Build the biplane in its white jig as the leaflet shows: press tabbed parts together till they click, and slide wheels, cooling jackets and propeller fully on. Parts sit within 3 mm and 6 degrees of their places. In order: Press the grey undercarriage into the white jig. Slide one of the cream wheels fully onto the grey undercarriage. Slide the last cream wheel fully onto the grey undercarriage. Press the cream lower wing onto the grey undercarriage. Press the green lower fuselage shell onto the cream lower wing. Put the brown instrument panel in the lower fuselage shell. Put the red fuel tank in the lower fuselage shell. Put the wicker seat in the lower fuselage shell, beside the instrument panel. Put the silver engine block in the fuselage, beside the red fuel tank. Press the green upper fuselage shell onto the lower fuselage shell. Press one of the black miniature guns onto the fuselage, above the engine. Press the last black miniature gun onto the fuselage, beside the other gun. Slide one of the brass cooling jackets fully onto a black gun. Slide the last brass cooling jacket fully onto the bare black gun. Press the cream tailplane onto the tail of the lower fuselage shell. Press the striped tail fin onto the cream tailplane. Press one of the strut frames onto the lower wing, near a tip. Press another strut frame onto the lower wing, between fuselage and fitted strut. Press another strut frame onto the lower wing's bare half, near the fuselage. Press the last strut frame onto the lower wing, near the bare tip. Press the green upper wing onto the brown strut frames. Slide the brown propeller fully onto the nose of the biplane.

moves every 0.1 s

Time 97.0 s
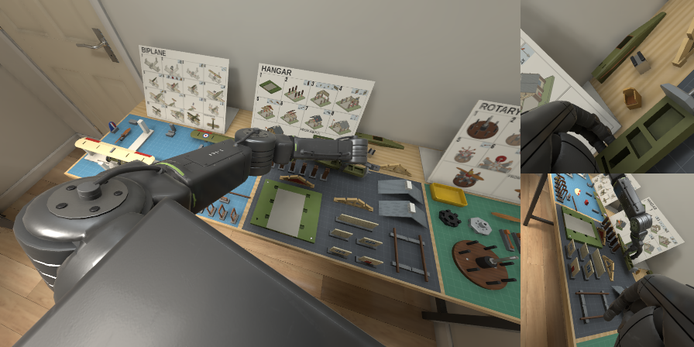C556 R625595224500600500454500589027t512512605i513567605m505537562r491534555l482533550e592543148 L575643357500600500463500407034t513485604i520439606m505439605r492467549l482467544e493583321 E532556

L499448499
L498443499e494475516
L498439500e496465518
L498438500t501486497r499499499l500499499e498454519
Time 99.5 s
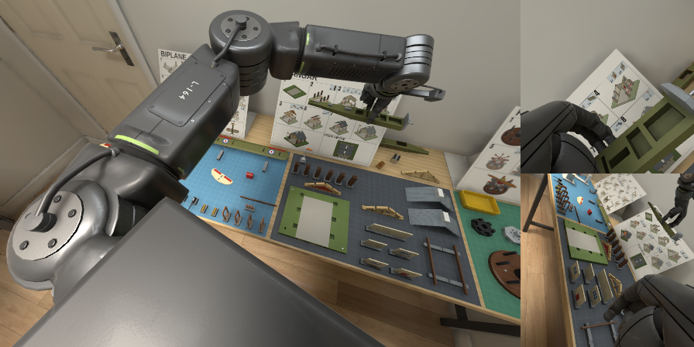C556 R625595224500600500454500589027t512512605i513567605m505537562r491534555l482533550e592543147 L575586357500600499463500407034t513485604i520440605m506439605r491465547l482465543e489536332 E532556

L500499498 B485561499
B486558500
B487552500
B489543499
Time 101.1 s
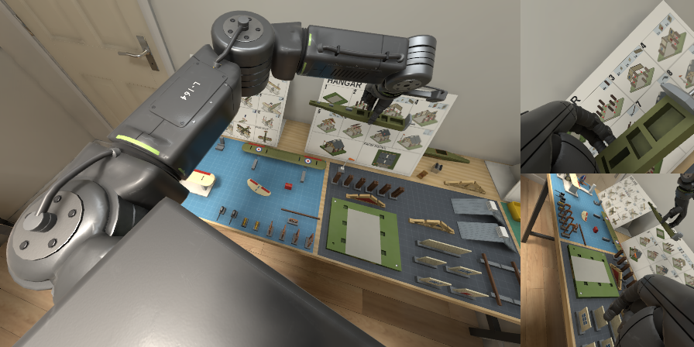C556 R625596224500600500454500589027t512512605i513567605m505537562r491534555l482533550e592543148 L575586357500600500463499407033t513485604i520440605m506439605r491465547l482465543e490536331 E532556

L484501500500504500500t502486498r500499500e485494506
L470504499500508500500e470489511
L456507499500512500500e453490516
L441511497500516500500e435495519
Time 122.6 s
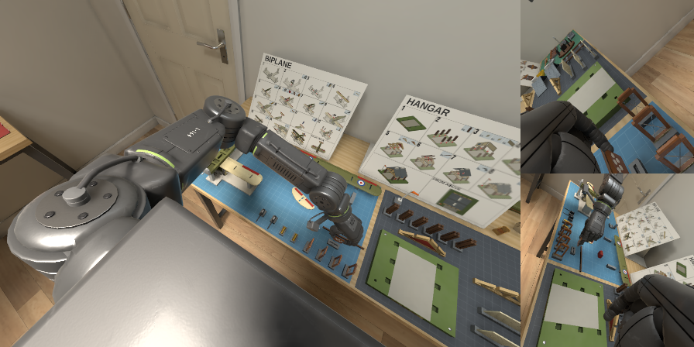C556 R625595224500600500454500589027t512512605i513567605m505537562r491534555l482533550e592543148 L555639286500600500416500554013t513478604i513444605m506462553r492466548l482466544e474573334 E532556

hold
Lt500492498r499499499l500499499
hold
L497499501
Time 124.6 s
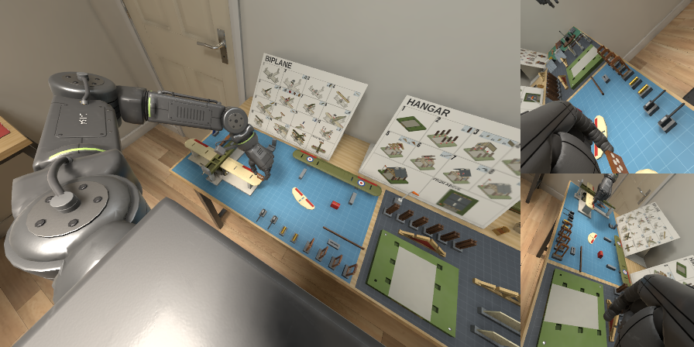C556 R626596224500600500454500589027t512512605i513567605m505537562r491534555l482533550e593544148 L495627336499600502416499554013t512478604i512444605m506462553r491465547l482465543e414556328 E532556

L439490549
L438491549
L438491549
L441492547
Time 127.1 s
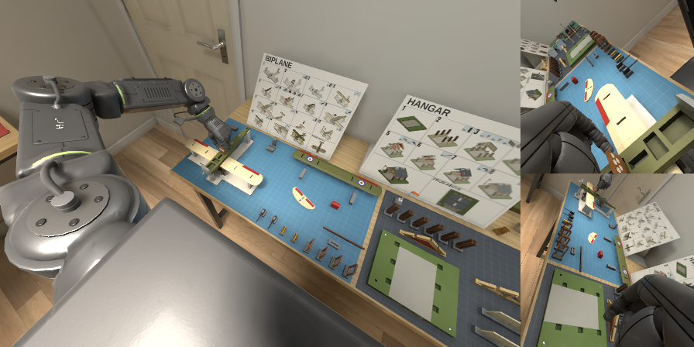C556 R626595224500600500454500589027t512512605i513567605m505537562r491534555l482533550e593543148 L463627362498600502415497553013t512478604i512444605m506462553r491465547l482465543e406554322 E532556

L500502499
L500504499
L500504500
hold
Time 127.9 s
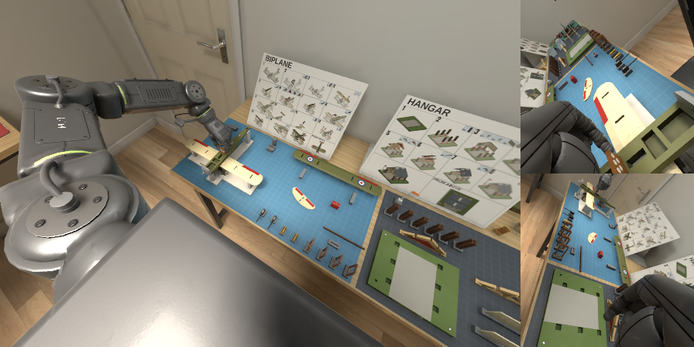C556 R626595224500600500454500589027t512512605i513567605m505537562r491534555l482533550e593543148 L463629362498600502415497553013t512478604i513444605m506462553r491465547l482465543e406554322 E532556

hold
L499502499501500500500
L499505499501500499500
L499506499
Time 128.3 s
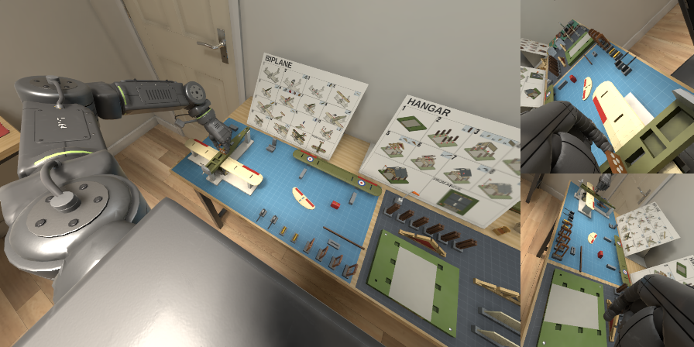C556 R626595224500600500454500589027t512512605i513567605m505537562r491534555l482533550e593543148 L463630362498600502415497553013t512478604i513444605m506462553r491465547l482465543e406554322 E532556

L499506499
hold
hold
hold
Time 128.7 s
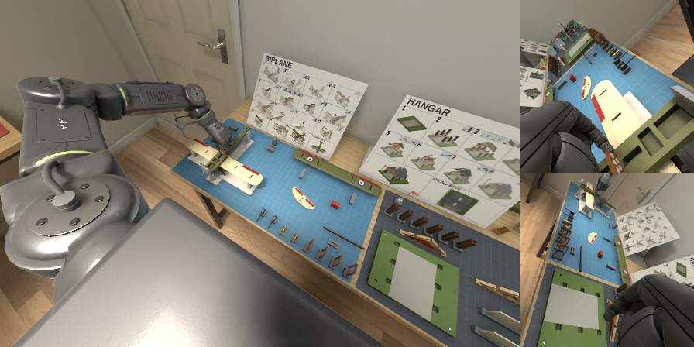C556 R626595224500600500454500589027t512512605i513567605m505537562r491534555l482533550e593544148 L463631362499600502415498553013t512478604i513444605m506462553r491465547l482465543e406555323 E532556

Lt501494499i501506499r500499500
L499499499t500498500i500502500
Lt500501500i500499500r500501500
L499498499t500501500i500499500r500501500
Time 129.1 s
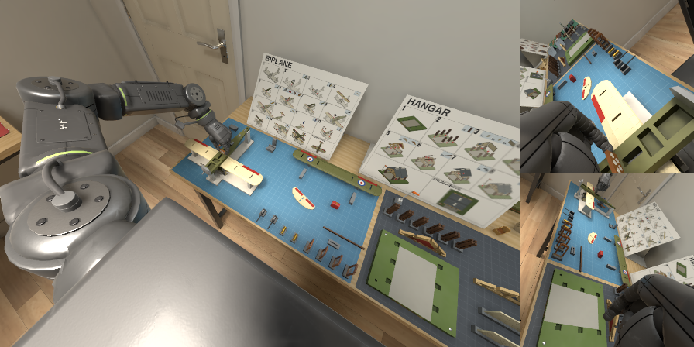C556 R626595224500600500454500589027t512512605i513567605m505537562r491534555l482533550e593543148 L463631362499600502415498553015t512479604i512443605m506462553r491465547l482465543e406555322 E532556

L500493499t500502500i500498500
L501486499t500502500i500498500
L508479496t500505500i500495500m500500501r500500501l500500501
L519477491t500505500i500495500m500501505l501502502
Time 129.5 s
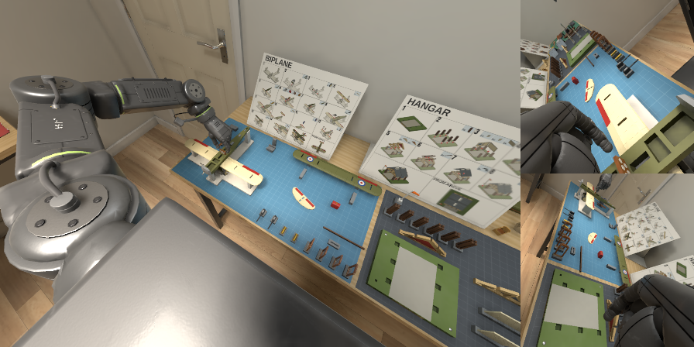C556 R626595224500600500454500589027t512512605i513567605m505537562r491534555l482533550e593543148 L464627362499600502415498553020t512483604i512439605m506462554r491465548l482465543e405554322 E532556

L538485483m500502506r500501505l500502504
L555497475i500498500m500501506r500501504l500501503
L568507469m500500505
L573511467r500500502l501500501
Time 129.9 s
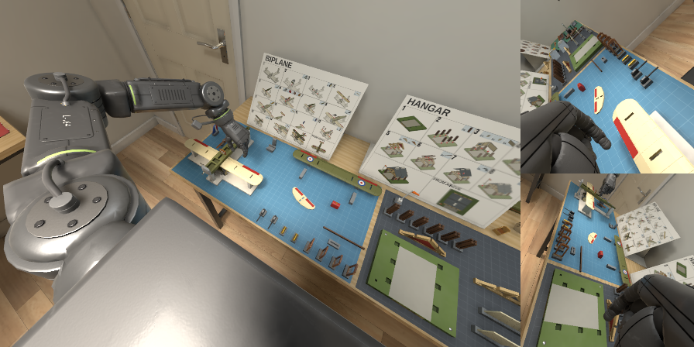C556 R626595224500600500454500589027t512512605i513567605m505537562r491534555l482533550e593543148 L481626355498600502415497553023t512485604i512436605m506464561r491466552l482467547e409554325 E532556

L575512466499500499500l501500501e538508524
L575512465r500500502l500500501e544506525
L575512465r500500502l500500501
L575512465500500498500l500500501
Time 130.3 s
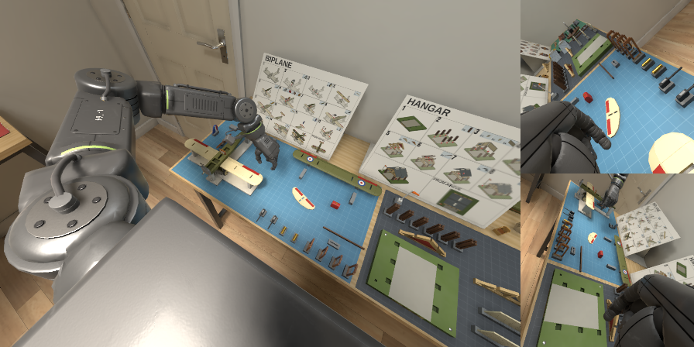C556 R625595224500600500454500589027t512512605i513567605m505537562r491534555l482533550e593543148 L506630344498600502415497553023t512485604i512436605m506463562r491466554l482467548e422557333 E532556

L575513465l500500501
L576513465r500500501l500500501e564510517
L576513466e568510513
L576513466l501500501e571510508
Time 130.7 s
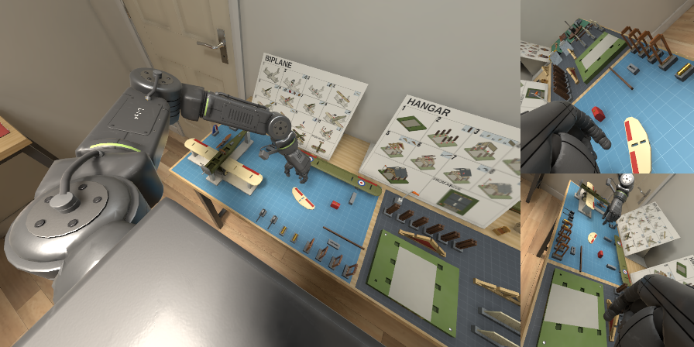C556 R625595224500600500454500589027t512512605i513567605m505537562r491534555l482533550e593543148 L527634335499600501415498553023t512485604i512436605m506463562r492466555l482467549e442560339 E532556

L575513466499499498500e571512502
L574512466e572513496
L568511469e567512492
L559510473e559511489
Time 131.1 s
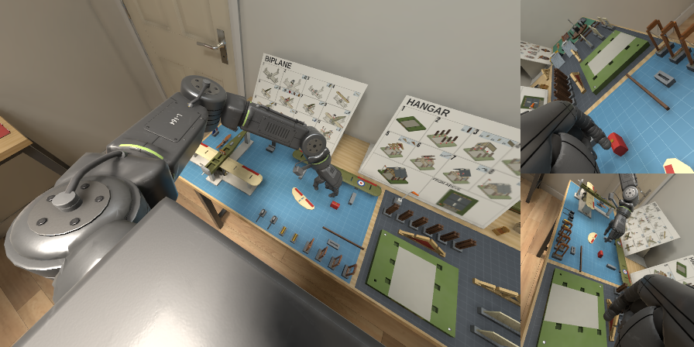C556 R625596224500600500454500589027t512512605i513567605m505537562r491534555l482533550e592543148 L550638324499600500415499553023t512485604i512436605m506463562r492466556l482467550e464564338 E532556

L544507479
L530504485
L516502492
L507501496
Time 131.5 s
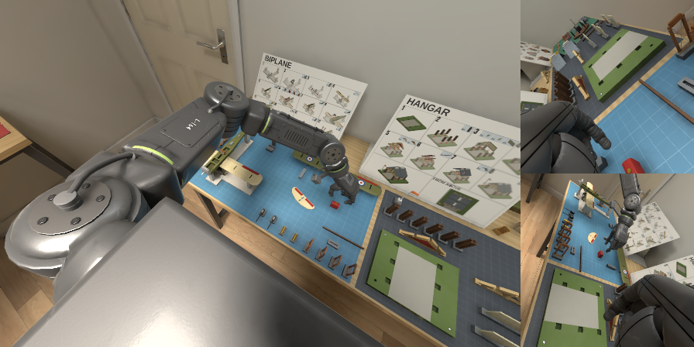C556 R625595224500600500454500589027t512512605i513567605m505537562r491534555l482533550e592543148 L563640319500600500415500553023t512485604i512436605m506463562r492466556l482467550e476566336 E532556

hold
hold
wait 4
L498499501
hold
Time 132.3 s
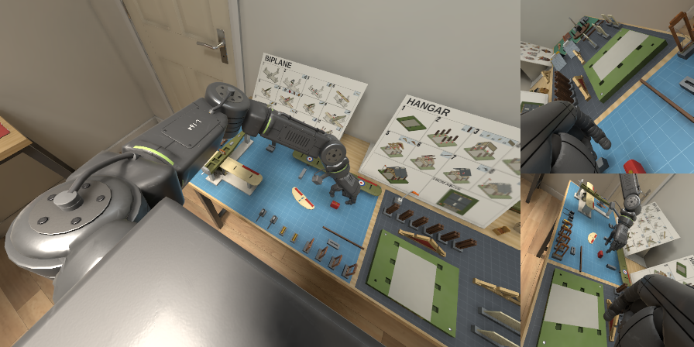C556 R625595224500600500454500589027t512512605i513567605m505537562r491534555l482533550e592543148 L563640319500600500415500552023t512485604i512436605m506463562r492466556l482467550e477566335 E532556

hold
hold
L499501500
L499503500
L499505500
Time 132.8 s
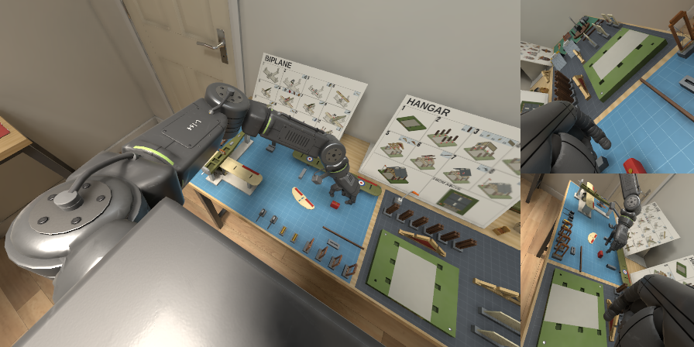C556 R625595224500600500454500589027t512512605i513567605m505537562r491534555l482533550e592543148 L563640319500600500415500552023t512485604i512436605m506463562r492466556l482467550e477567335 E532556

L499506500
L499508500
L498510500
L498515500
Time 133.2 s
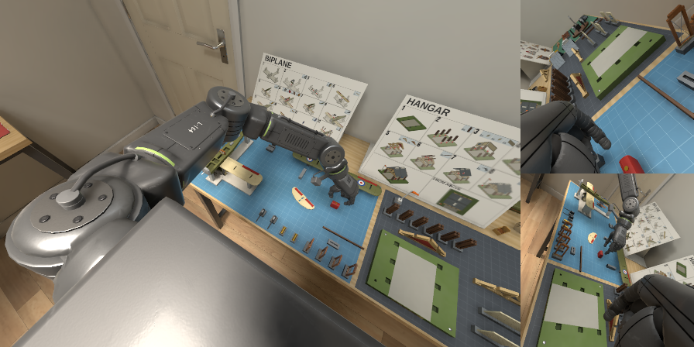C556 R625595224500600500454500589027t512512605i513567605m505537562r491534555l482533550e592543148 L563643319500600500415500552023t512485604i512436605m506463562r492466556l482467550e477569335 E532556

L498518499
L499518499
L499515500
L499510500
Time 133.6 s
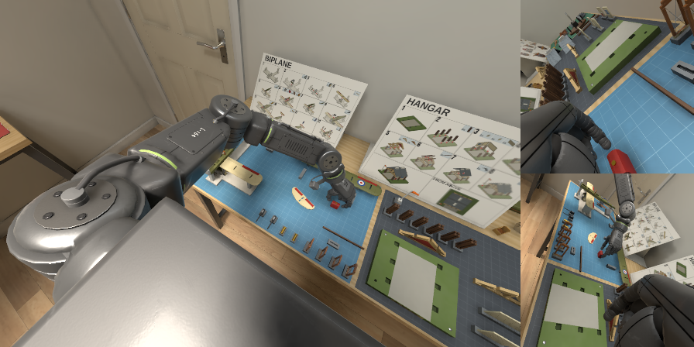C556 R625595224500600500454500589027t512512605i513567605m505537562r491534555l482533550e592543148 L563648319500600500415500552023t512485604i512436605m506463562r492466556l482467550e478573333 E532556

hold
hold
hold
hold
Lt500495500i500504500
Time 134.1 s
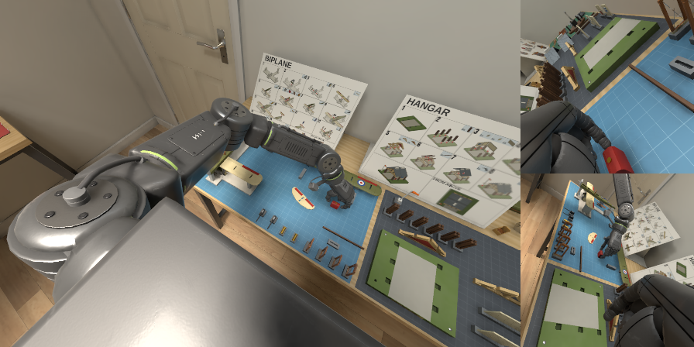C556 R625595224500600500454500589027t512512605i513567605m505537562r491534555l482533550e592543148 L563650319500600500415500552023t512485604i512436605m506463562r492466556l482467550e478574333 E532556

hold
Li500505500
Lt500496500i500504500
Li500504500
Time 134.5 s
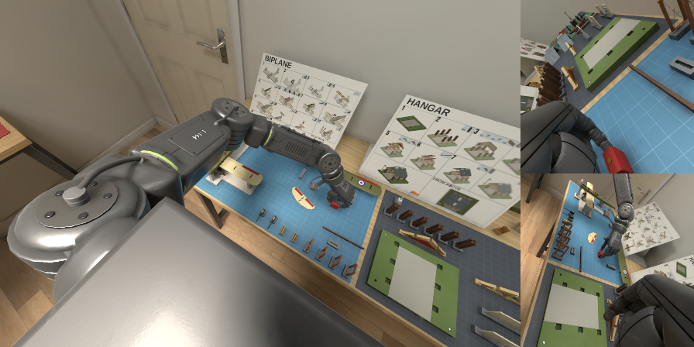C556 R625595224500600500454500589027t512512605i513567605m505537562r491534555l482533550e592543148 L563650319500600500415500552015t512480604i512441605m506463562r492466556l482467550e478574333 E532556

Lt500497500i500504500
Lt500496500i500504500
Lt501498500i501502500
Lt501494498i501507498m500500498r500500498l500500499
Lt501492498i501508498m500500497l500500498
Lt501490498i501509498r500500497
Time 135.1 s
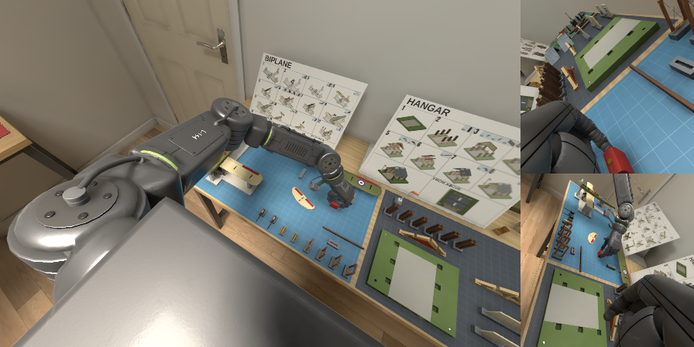C556 R625595224500600500454500589027t512512605i513567605m505537562r491534555l482533550e592543148 L563650319500600500415500552012t513478604i513444605m506463560r492466554l482467548e478574333 E532556

Lm500500497l501500498
L499497499r500500498l501500498
L499493500m500500497r500500498
L499486500
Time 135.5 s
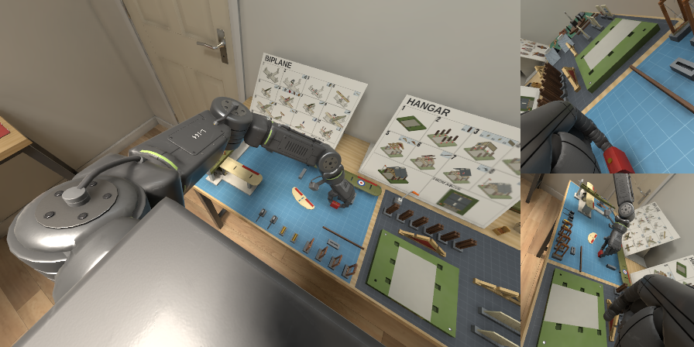C556 R625595224500600500454500589027t512512605i513567605m505537562r491534555l482533550e592543148 L563649319500600500415500552012t513477604i513443605m506463557r492466551l483467546e478573333 E532556

L498478500t500492498m500500497r500500498l500500498e499484506
L498475500e498482506
L498476500e498484505
L499482499m500499498r500499498l500499499e499489503
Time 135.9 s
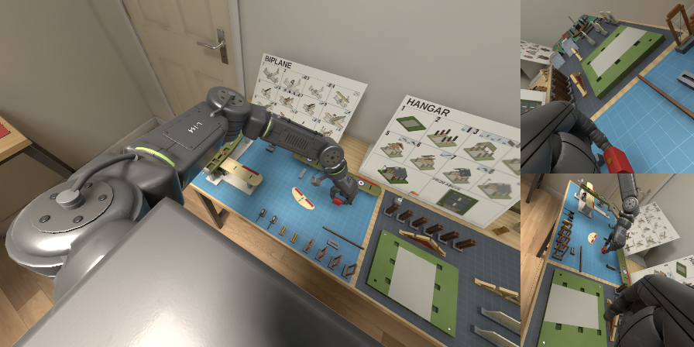C556 R625596224500600500454500589027t512512605i513567605m505537562r491534555l482533550e592543148 L563643319500600501415500552012t512478604i513443605m506463554r492467550l482467545e477568335 E532556

L499489499e500494502
Le501497501
hold
Lr500499499l500499499
hold
L498499500
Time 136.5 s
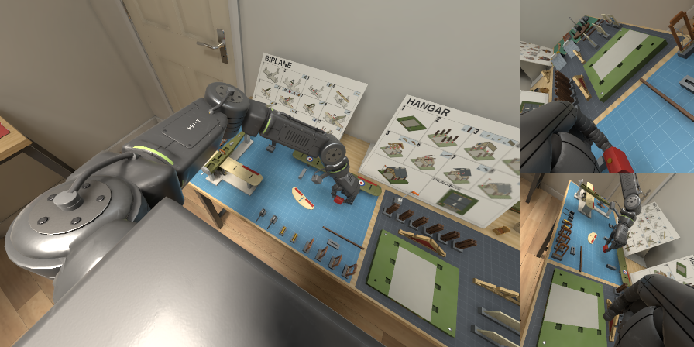C556 R625595224500600500454500589027t512512605i513567605m505537562r491534555l482533550e592543148 L563640319500600500415500552012t512478604i513443605m506462553r492465548l482465543e477566336 E532556

L493498502
L486497504
L473494508
L460490512
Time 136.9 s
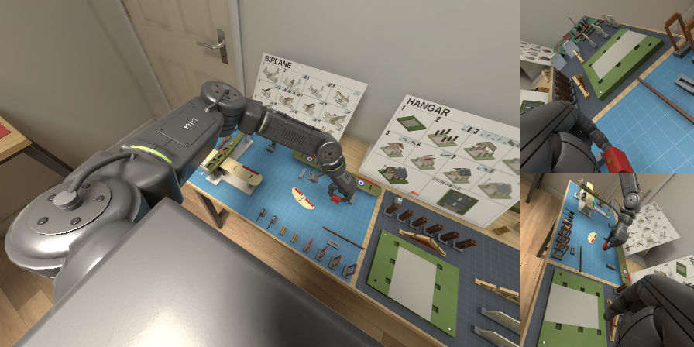C556 R625595224500600500454500589027t512512605i513567605m505537562r491534555l482533550e592543148 L560639320500600501415500552012t512478604i513443605m506462553r492465548l482465543e473566337 E532556

L445487518e449487511
L434485521e437487508
L427486523e431487504
L424487524e429489498
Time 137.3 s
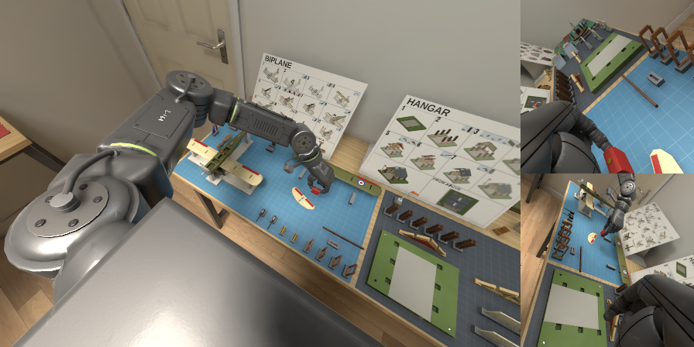C556 R625595224500600500454500589027t512512605i513567605m505537562r491534555l482533550e592543148 L541635326501600501415500552012t512478604i513443605m506462553r492465548l482465543e454562340 E532556

L423488524e428491492
L423488525499501501500e431491487
L423488524e433491482
L423488524e437492478
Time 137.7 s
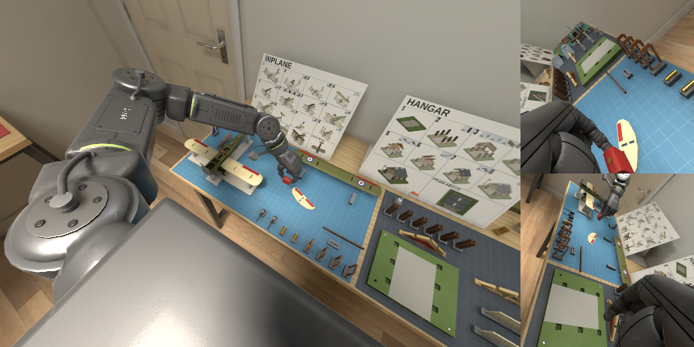C556 R625596224500600500454500589027t512512605i513567605m505537562r491534555l482533550e593544148 L520632333501600501415500552012t512478604i513443605m506462553r492465548l482465543e432559336 E532556

L423488524e440492474
L422489525e445491472
L422489525e451489471
L422489525
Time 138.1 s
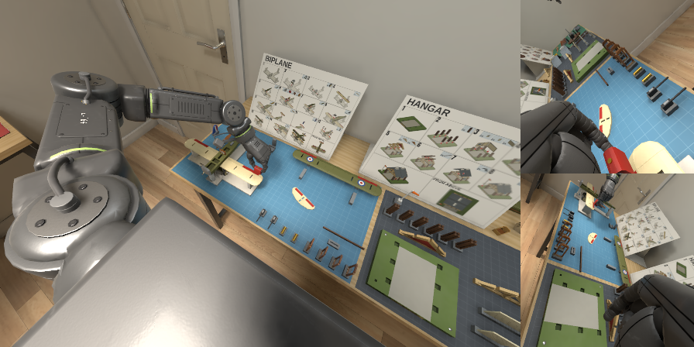C556 R625595224500600500454500589027t512512605i513567605m505537562r491534555l482533550e593544148 L493628342501600500415500553012t512478604i513443605m506462553r492465548l482465543e413556327 E532556

L423489525
L424489524
L428491523
L436495520
